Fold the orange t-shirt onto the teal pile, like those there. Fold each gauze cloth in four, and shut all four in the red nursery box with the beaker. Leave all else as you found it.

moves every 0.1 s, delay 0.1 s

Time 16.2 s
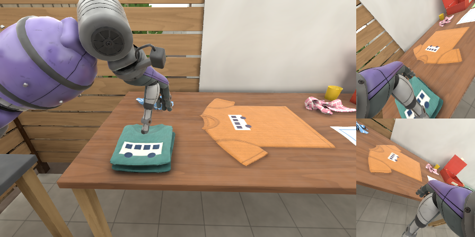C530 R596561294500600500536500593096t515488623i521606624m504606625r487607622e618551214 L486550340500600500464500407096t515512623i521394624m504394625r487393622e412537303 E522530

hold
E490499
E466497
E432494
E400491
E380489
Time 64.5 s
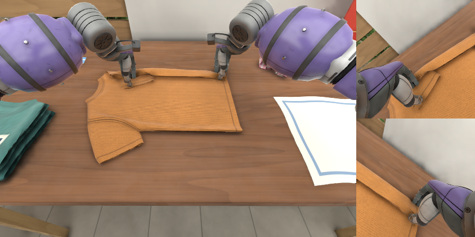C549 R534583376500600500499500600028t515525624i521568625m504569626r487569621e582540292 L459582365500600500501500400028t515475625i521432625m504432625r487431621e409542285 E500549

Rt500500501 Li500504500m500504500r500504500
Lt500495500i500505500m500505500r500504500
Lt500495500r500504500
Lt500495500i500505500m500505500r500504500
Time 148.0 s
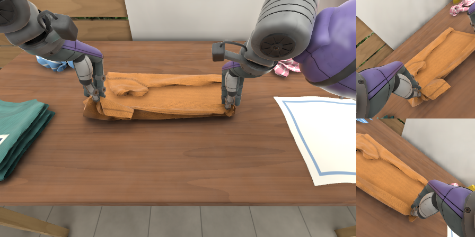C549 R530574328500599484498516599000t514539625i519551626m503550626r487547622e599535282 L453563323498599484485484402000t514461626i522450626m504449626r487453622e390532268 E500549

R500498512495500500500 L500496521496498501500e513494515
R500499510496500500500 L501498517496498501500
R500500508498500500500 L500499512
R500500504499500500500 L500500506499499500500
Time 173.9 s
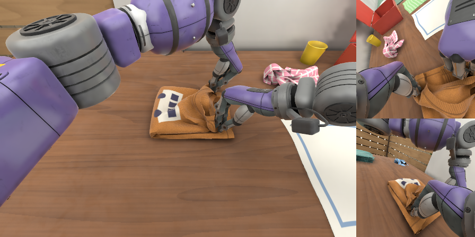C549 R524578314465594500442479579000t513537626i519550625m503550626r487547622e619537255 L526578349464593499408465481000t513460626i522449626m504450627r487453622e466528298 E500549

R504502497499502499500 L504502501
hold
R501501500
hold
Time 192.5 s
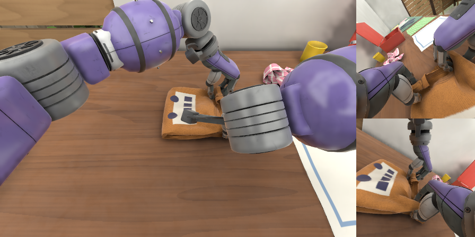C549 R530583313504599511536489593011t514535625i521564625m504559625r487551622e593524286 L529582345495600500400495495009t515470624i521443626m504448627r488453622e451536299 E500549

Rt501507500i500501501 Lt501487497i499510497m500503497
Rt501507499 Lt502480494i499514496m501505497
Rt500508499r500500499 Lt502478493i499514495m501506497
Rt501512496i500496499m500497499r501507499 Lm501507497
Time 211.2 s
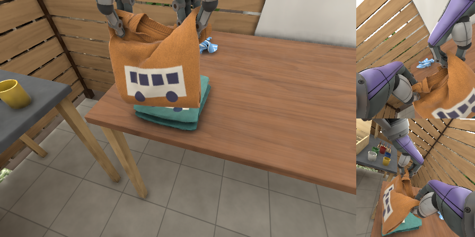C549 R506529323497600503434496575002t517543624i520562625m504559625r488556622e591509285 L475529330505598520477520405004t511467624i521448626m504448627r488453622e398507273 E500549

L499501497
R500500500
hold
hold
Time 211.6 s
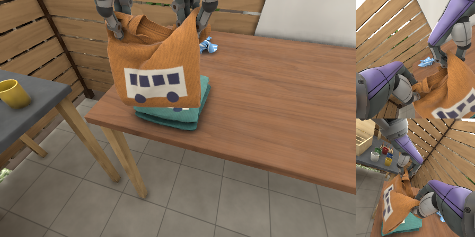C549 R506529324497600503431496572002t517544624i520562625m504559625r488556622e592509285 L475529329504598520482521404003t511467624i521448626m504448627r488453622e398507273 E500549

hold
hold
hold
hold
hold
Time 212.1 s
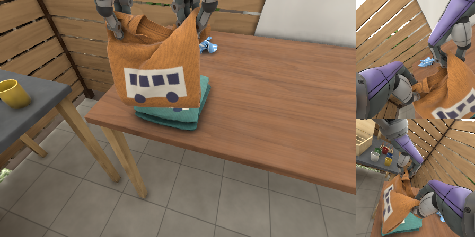C549 R506529324497600503431496572002t517544624i520562625m504559625r488556622e592509285 L475529329504598520482520404003t511467624i521448626m504448627r488453622e398507273 E500549

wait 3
R500503501 L500502502
R500506502 L500506503
R501510505 L501510505498500501500
R502512506 L501512506497500501500
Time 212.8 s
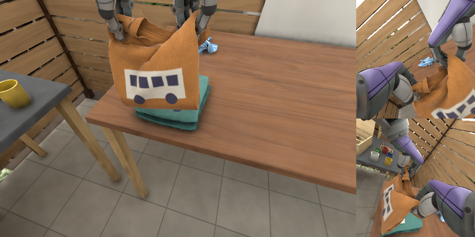C549 R506530324497600503431496572002t517544624i520562625m504559625r488556622e592510285 L475531330504598520482520404003t511467624i521448626m504448627r488453622e398507274 E500549

R502514507501500500500 L502514507
R501514507 L501515508498500500500
R502514508501500501500 L501514508498500500500
R502514508 L502514508498500501500
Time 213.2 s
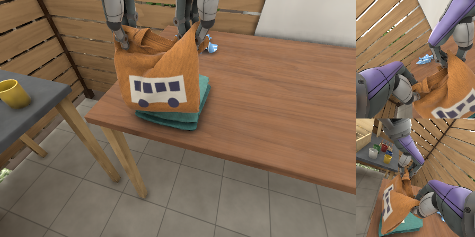C549 R507536327497600504431495572002t517544624i520562625m504559625r488556622e592513285 L475536333503599516482517403003t511467624i521448626m504448627r488453622e399509276 E500549

R503513508e503505499 L503513508498500501500e505502505
R503513508e503504499 L502512508e504502504
R503512509 L502512509499500500500i499513495e502503503
R502513509 L503513509499500500500
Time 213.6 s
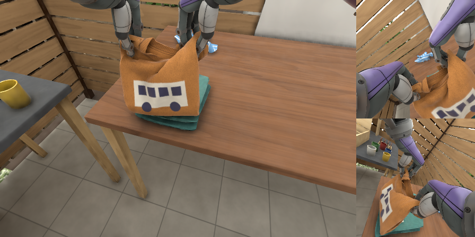C549 R508542331496600504431494572002t517544624i520562625m504559625r488556622e594516285 L476542336502599514482514403003t511467624i521448626m504448627r488453622e401511278 E500549

R503513509501500501500 L503513509498500500500
R503513509 L503512509m501510495
R503512509 L503512510499500500500
R503512509 L502513510
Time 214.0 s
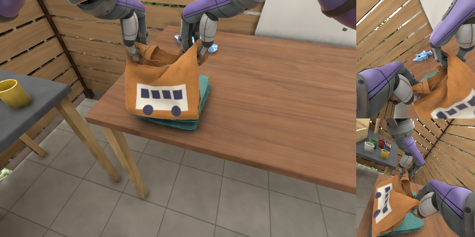C549 R509546334495600505431493572002t517544624i520562625m504559625r488556622e594519285 L477546339502599512482512402003t511467624i523449626m504448627r488453622e403513280 E500549

R503512509 L503512510499500500500
R503512509 L503512509498500501500
R503513510 L503512509
R503512510501500500500 L503512510499500500500
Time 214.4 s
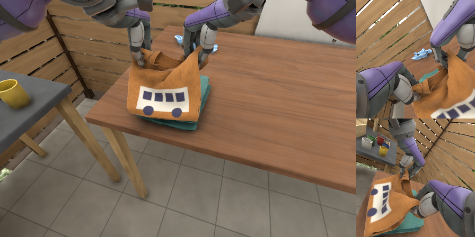C549 R510551338495600505431493572002t517544624i520562625m504559625r488556622e594522285 L479551343502600510482510402003t511467624i523449626m505448627r488453622e405515282 E500549

R503512509 L503512510499500500500
R504512509 L502512509498500500500
R503512509500500501500 L503512509
R503512510 L503513510498500500500
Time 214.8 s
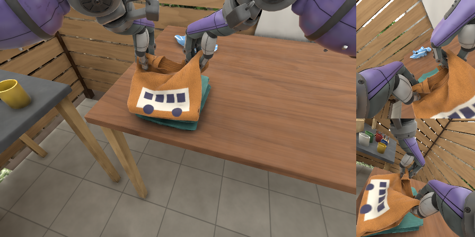C549 R511556342495600506431493572002t517544624i520562625m504559625r488556622e594525286 L480556347501600508482508402003t511467624i523449626m505448627r488453622e407518284 E500549

R503513510 L503512510
R503512510501500500500 L503512510499500501500i497512495
R503512509 L503512510499500501500e508501505
R503511509 L503512510498500500500
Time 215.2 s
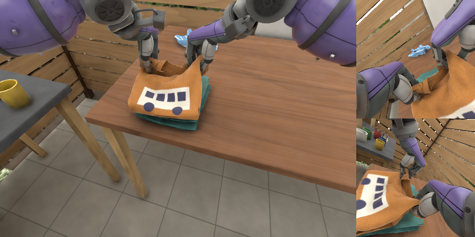C549 R512562347495600506431492572002t517544624i520562625m504559625r488556622e594528286 L481562352501600505482505402003t511467624i522449626m505448627r488453622e410520286 E500549

R502509508 L502508508
R502507505 L501507505
R501503502
R501501501 L500501501
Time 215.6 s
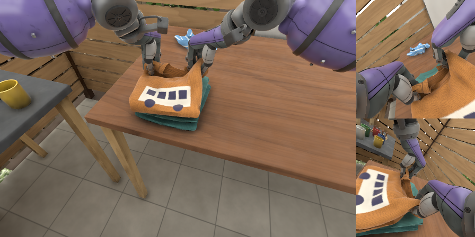C549 R513566349495600506431492572002t517544624i520562625m504559625r488556622e593530286 L482566355501600504482504402003t511467624i522449626m505448627r488453622e413521288 E500549

hold
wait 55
R500501501 L501501501499500501500
R501501502500501500500 L501501503
R501503503499502500500 L502502506498501500500
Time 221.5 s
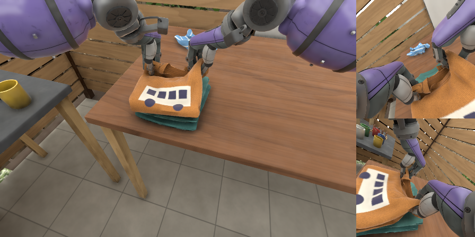C549 R513566350494600506431492572002t517544624i520562625m504560625r488556622e593530286 L482566355501600503482504402003t511467624i522449626m505448627r488453622e413522288 E500549

R501503503499502499500 L502503507498501500500
R501504504499502499500 L502505507498501500500
R502504504499501499500 L502505507499501501500
R502505504499501499500 L502505507499502500500
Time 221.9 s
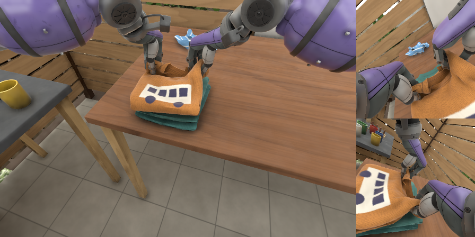C549 R514567351495600505433493574002t517544624i520562625m504560625r488556622e592530287 L483567358500600501481501402003t511467624i522449626m505449627r488453622e415522290 E500549

R501505504 L502505506
R501506504499500499500 L501505506500501500500
R501506504499500499500 L502506506500502501500
R502506504 L502507506500502500500
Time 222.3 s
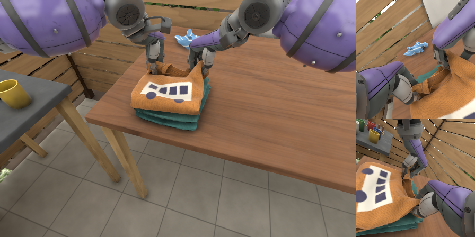C549 R514569353497600504434495575002t517544624i520562625m504560625r488556622e591531288 L483569360500600500478500402003t511467624i522449626m505449627r488453622e417523291 E500549

R502507504 L502507505500502500500
R502506504499500499500 L501507503
R501505503 L500507502500501500500
hold
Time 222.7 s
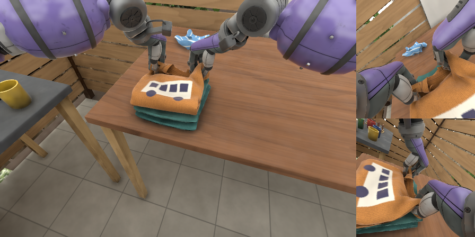C549 R515572354497600503434496575002t517544624i520562625m504559625r488556622e590532288 L484571362500600500476500403004t511467624i522449626m505449627r488453622e419525292 E500549

hold
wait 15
Rt500515493i500492498m501495498r500501500 L500504501t505479493i498511495m500507496r500498500
R501501500t499499499i500501500m500504500r499510501 L500502501t504493498i499497500m499494499r499491501
R501501499t498479501i500512501m500515500r500519501 Lt504511500i499479501m499476501r499474501
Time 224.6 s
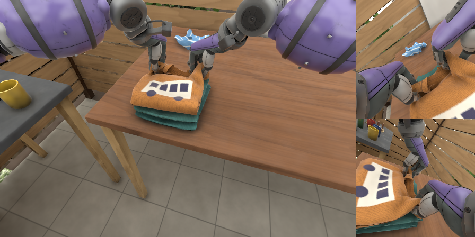C549 R515572355498600503434497575002t517543624i521562625m504560625r488557622e590532289 L484571362500600500475500403004t511467624i522448626m504448627r488452622e419525292 E500549

R501501498t498472501i500517501m500519500r500517500 L499502501t504519500i499477500m500474499r499471501
Rt499472500i500517500m500518500 Lt503522500i499479498r501480500
R501501498t500485500i501513500m500514500r500508499 L500501501t502519500i500487498m500490498r501490499
Rt500495500m500509500 Lt501513499i500494499m500497499r501495499
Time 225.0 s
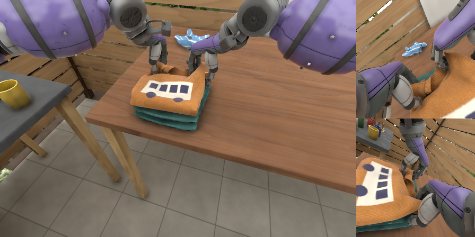C549 R515572354498600503433497575047t515516625i521579625m504578625r488575622e591532288 L484571363500600500475500403044t515483624i520424626m504423626r487424623e419525292 E500549

R501500498i501505500 L501501502t501509499m500499500r500497499
R501500498i500502499
R502500498i500500499m500501500 L500500502t500503500
R502501498i500498500m500499501 L501500502t500501501
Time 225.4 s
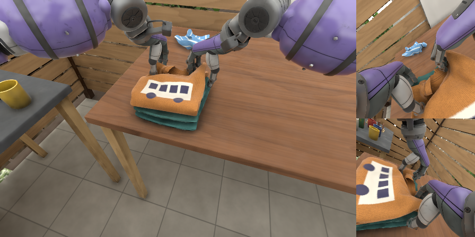C549 R516572353498600503434497575056t515514625i521584625m504584625r487580621e592532287 L484572363500600500475500403056t516491623i521420625m504421625r487420622e419525292 E500549

R502501498500500501500i500496501m500498501 L501500503t500499501
R502501498i500496501m500496501 L501501503t500498501
R502501498i500496500m500496500 L501501504t500496501
R502501498500500500500i500496500m500495500 L501501505499500500500t500495501
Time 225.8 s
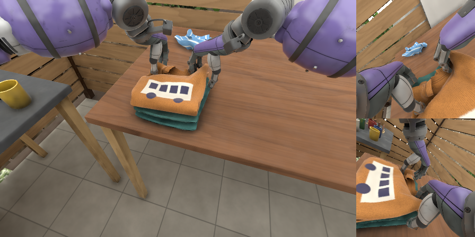C549 R517572352497600503434496575053t515514625i521581626m504583626r487580621e593532287 L485572364500600500475500403057t516492624i521420625m504421625r487420622e420525292 E500549

R503501498 L501501505t500494501
R503501498501500500500m500496500 L501501505t499493500
R503501497 L501501505t499493500
R503502497i499499500 L502501505t499493500
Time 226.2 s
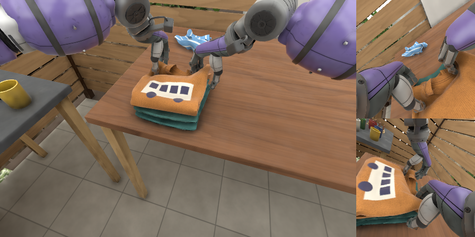C549 R518572351497600504434495575050t515514625i521579626m504580626r487580621e594532286 L485571366500600498475498403054t515490625i521420625m504421625r487420622e422525293 E500549

R504502498 L502501506t500494500
Rm500498499 L501501504500500500500t500494499
hold
hold
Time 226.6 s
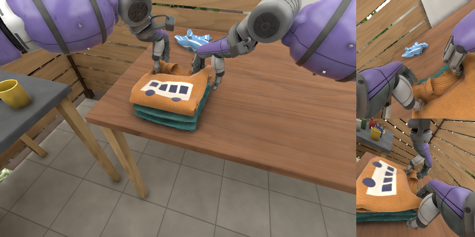C549 R519572350497600504433495574050t515514625i520579626m504579625r487580621e595533285 L485571368500600498475498403049t515485625i521420625m504421625r487420622e424525294 E500549

hold
Lt500498500
Ri501499499
R500499500m500500501 L500499501t500499500
R500496499500501500500i501500500 L500496501t500499500
R501490499500502500500 L500491501501500500500
R502485499500503500500m500501500 L500486501t500499500e499491499
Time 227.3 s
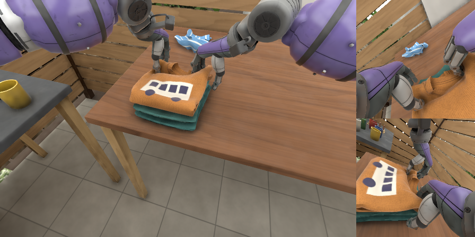C549 R519572350497600504434495575050t515514625i521579625m504578625r487580621e595532285 L485571368500600498475498403048t515484624i521420625m504421625r487420622e424525294 E500549

R502483498500504500500e502489499 L499483502502500500500t500501500e499489499
R503484497500505500500i499500500e503488498 L498484502t500502500
R505484497500506500500 L497485501
R507486496500507500500 L495486501501501499500
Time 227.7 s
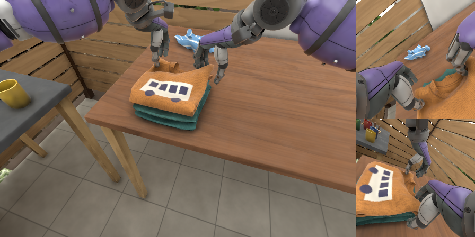C549 R520565349497600504438495578050t515514625i521579625m504579625r487580621e596528284 L485564369500600500475500403049t515484624i521420625m504421625r487420622e424521293 E500549

R508486496500508500500 L494486501502501499500
R509486496500508500500 L493487501
R511486495500509500500 L493488501501501500500
R513488494500509500500 L492489502501501500500
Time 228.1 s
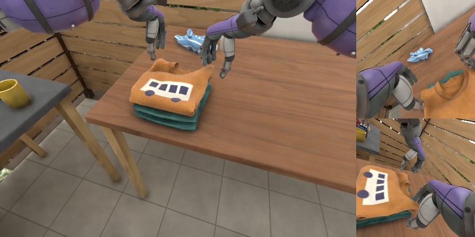C549 R523559348497600505447494585050t515514625i521579625m504579625r487580621e598525283 L483559369501600502474502403050t515485624i521420625m504421625r487420622e422519292 E500549

R515488494500510500500 L490489501502501500500
R516490494500511500500 L489490501
R515492495500511500500 L489492501501501499500
R512494496499508500500 L491495501
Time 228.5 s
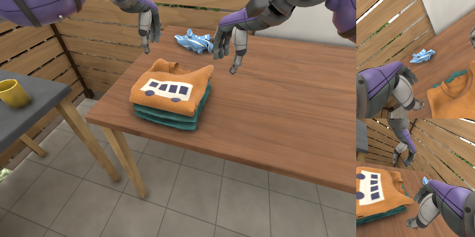C549 R529554345498600505460494591050t515514625i521579625m504579625r487580621e602523279 L479554369501600504473504404050t515485624i521420625m504421625r487420622e419518291 E500549

R507496497499505500500 L495497500501501500500
hold
hold
hold
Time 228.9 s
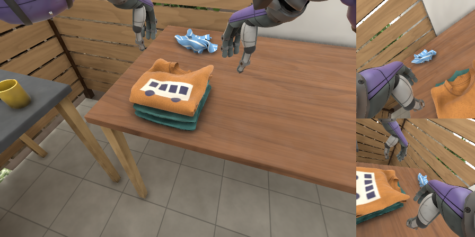C549 R533552344498600505468495595050t515514625i521579625m504579625r487580621e603522278 L476552370501600505472506404050t515485624i521420625m504421625r487420622e417518290 E500549

R496502502500501500500t500503500i500497500m500497500r500497500 L502502498499501500500t500497500i500502500m500503500r500503500
R491503504500503500500t500509500i500495500m500495500r500492500 L504504496t500495500i500508500m500505500r500505500
R486505506499506499500t500506500m500495500r500493500 L507506493499502500500i500510500m500505500r500505500
R482506508498508499500t500505500i500495500m500495500r500495500 L509508491498503501500t500496500i500504500m500505500r500505500
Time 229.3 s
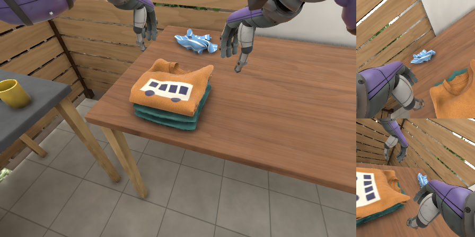C549 R531553345498600505470495595045t515517625i521577625m504577625r487577622e602522279 L477553369501600505471505404045t515483624i521422625m504423625r487423622e417518290 E500549

R480506509498508500500t500504500i500495500m500495500r500496500 L509508490498504501500t500496500i500504500m500505500r500505500
R481507509498508500500t500501499i500498500m500498500 L510509490498503501500m500504500r500504500e501498500
R482507507498507499500t500507498i500497499m500498499 L509509490498503500500t500496500m500503500r500503500e500499500
R485507506499506499500t500502500i500498500m500498500 L508508492498503500500
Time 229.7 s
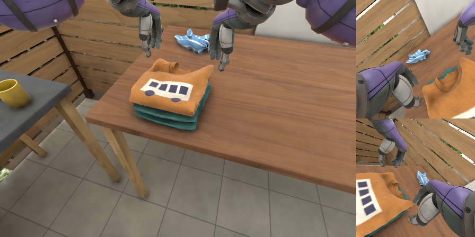C549 R523556348499600502481498598033t515523625i521571625m504571625r487571622e594521286 L481557365500600502467502406034t515478624i521430625m504429625r487429622e417519290 E500549

R487508506499505500500t500505500i500497500m500498500 L506509493t500491498i500505499m500503499
R489508505499504500500t501510498i500494499m500497499 L506508495499501500500t500499500i501500500m500501500
R493508504500503500500t500499500i501500500m500499500 L504508496m500499500
R496508503500502500500 L503508497500501500500i500498501
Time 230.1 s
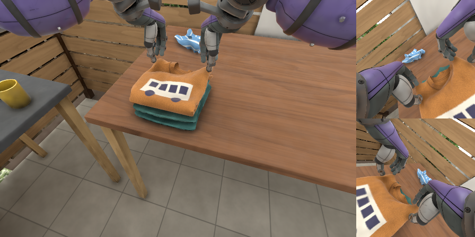C549 R518558350500600500488500599027t515526624i521569625m504569625r487570622e587522290 L483559362500600500464500407026t515473624i521433625m504432625r487430622e417519290 E500549

R497509502500502500500i500503501m500501501 L502509498m500499500
R497509502 L501509499
R498509501500501500500 L501508500
R498509501500501500500 L501508499
